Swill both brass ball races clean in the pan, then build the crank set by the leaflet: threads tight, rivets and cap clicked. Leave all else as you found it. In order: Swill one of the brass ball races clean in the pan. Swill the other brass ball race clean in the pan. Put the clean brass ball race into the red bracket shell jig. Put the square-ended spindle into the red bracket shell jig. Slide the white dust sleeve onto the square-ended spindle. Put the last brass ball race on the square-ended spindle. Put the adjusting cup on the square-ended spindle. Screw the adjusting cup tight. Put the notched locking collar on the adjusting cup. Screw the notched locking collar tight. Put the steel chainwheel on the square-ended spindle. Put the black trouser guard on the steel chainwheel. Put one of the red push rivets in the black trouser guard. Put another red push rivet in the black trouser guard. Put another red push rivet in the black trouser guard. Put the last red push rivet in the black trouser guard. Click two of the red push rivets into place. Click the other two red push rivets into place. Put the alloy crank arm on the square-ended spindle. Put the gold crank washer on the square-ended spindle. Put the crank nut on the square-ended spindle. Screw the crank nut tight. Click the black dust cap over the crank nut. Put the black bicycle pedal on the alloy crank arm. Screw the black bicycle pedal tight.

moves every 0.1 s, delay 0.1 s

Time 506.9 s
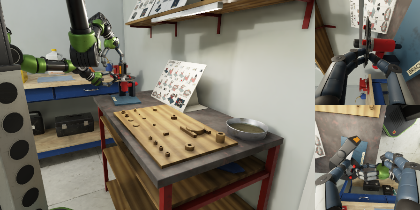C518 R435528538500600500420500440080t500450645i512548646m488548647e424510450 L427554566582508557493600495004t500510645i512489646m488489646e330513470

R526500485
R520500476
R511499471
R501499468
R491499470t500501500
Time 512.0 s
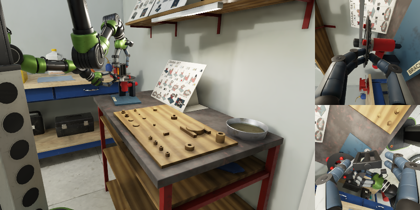C518 R446528537500600500453500412079t500451646i512548646m488548647e428511445 L427554567582509557493600495004t500510645i512489646m488489646e330513470

R496499501500498500500t500504500i500495500m500495500
R498499500t500504500i500495500m500495500
Rt500504500i500495500m500495500
Rt500505500i500495500m500495500
Rt500505500i500495500m500495500
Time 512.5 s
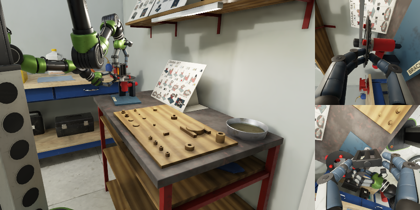C518 R445528538500600500455500411066t500457646i512540646m488540647e428511445 L427554567582509557493600495004t500510645i512489646m488489646e330513470

Rt500500499i500495500m500495500
Rt500503499i500498500m500498500
Rt500511498i500493499m500493499
Rt500518497i500489498m500488498
Rt500519497i500487498m500486498
Rt500519497i500485498m500485498
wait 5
R500498498
hold
hold
R500498498500507500500
R500498498500514500500
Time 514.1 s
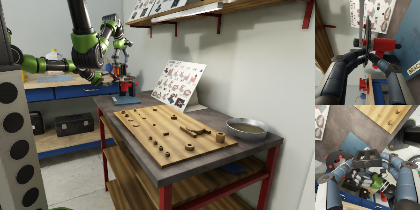C518 R445528538500600500454500411060t500460645i512537646m488538647e428511445 L427554567582509557493600495004t500510645i512489646m488489646e329513470

R499498499501520500500
R499498499501523500500
R499498499501523500500
R500498499500523500500
R500499499500523499500
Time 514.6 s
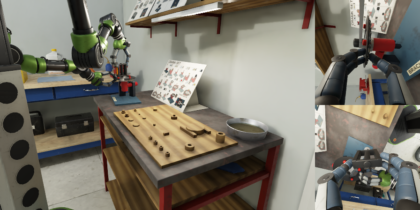C518 R445528538500600500430500429060t500460645i512537646m488538647e427511448 L427554567582509557493600495004t500510645i512489646m488489646e329513470

R500499499500523499500
R499499499500523499500
R499498499500522500500
R499498499500522500500
R500499499501523500500
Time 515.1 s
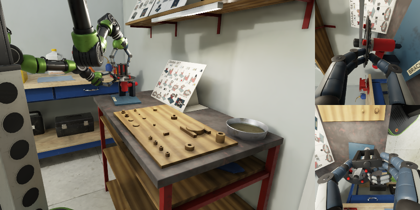C518 R445528538499600500411499454060t500460645i512537646m488538647e426509452 L427554567582508557493600495004t500510645i512489646m488489646e330513470

R500499499501523499500 Lm500509496
R501498499500522499500
R501499499500516499500
hold
hold
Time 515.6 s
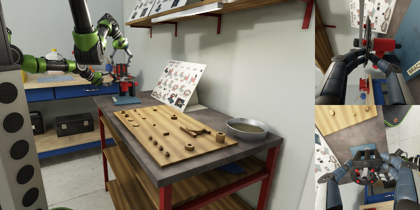C518 R445528538499600500403499477060t500461645i512538646m488538647e426508455 L427554567582508557493600495004t500510645i512489646m488489646e330513470

hold
R501499498
hold
Rt500509499i500492499m500491499
Rt500499500i500499500m500499500
Rt500498500i500501500m500501500
Rt500498500i500503500m500502500
Rt500497500i500504500m500504500
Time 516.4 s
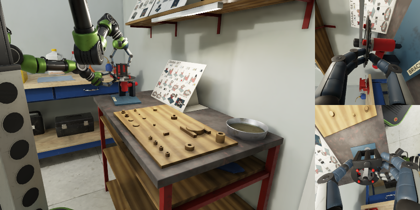C518 R445528538500600500402500479064t500458645i512539646m488540647e426508455 L427554566582509557493600495004t500510645i512489646m488489646e330513470

Rt500493500i500508500m500508500
Rt500492500i500508500m500508500
R499499499
Rm500502500
hold
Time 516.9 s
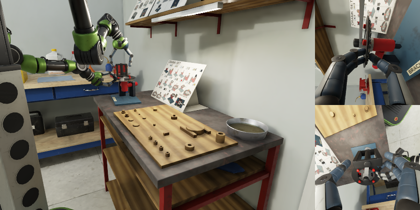C518 R445528538500600500402500479081t500450645i512548646m488549647e426508455 L427554566582509557493600495004t500510645i512489646m488489646e330513470

hold
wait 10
R500495499500495500500 Lt500491496i500506498m500507497
R500490499500490500500 Lt500496499i500503499m500503499
R500484499500484500500 Lt500501500i500499500m500499500
R499481499500480500500 Lt500502500i500498500m500498500
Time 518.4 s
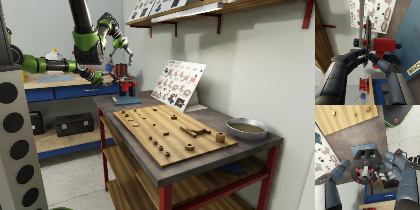C518 R445526538500600500404500471082t500450645i512548646m488549647e426508455 L427554566582508557493600495005t500511646i512488646m488488646e329513470

R499480499500478500500 Lt500503500i500497500m500497500
R498480498500477500500 L499499499t500503500i500496500m500496500
R492478494500478500500 L494499495t500512499i500489500m500490500
R482476489500479500500 L487498490t500512500
R469472483501480500500 L481498486t500509500m500493501
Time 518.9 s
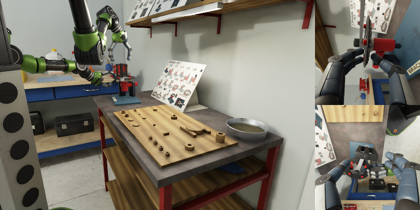C518 R443518537500600500418500443082t500450645i512548646m488549647e426509454 L426554566582509557493600495025t500522645i512479646m488479646e328513469

R457470477501482500500 L476497482i500497501
R451470474500483500500 L470496478
R451471474500484500500 L465495473
R459476478499486500500 L465496474
R469481483499490500500 L470496478
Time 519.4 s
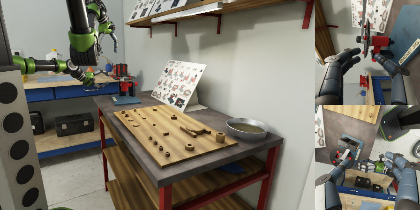C518 R425506528501600501434501425082t500450645i512549646m488549647e421509452 L414553557582509557493600495032t500525646i512476647m488476647e320514458

R481489489499494501500 L481497486
hold
R497498498500499501500 L497499497
R500499499
hold
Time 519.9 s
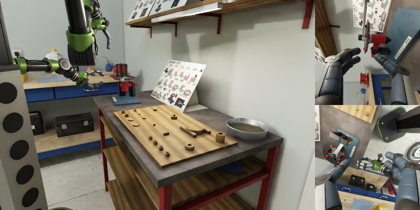C518 R420503526500600500438500421082t500450645i512549646m488549647e420509452 L409552554582509557493600495032t500525646i512476647m488476647e316513453

hold
hold
hold
hold
hold
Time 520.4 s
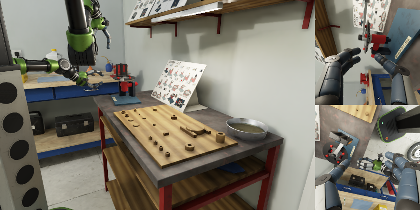C518 R420503525500600500438500421082t500450645i512549646m488549647e420509452 L409552554582509557493600495032t500525646i512476647m488476647e316513453

hold
hold
hold
hold
hold
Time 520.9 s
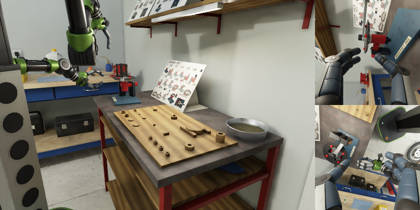C518 R420503526500600500438500421082t500450645i512549646m488549647e420509452 L409552554582509557493600495032t500525646i512476647m488476647e316513453

done
